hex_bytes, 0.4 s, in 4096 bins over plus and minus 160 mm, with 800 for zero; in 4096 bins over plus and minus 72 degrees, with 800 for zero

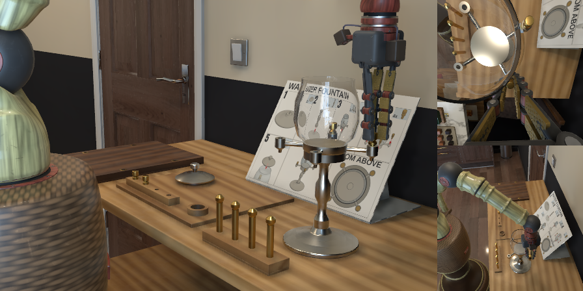R 285 207 1026, 1 100 0, 75 -1 66, 14. Camera 446, 0 23 97, 100 0 0

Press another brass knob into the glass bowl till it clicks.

8167E686F800800800FFF
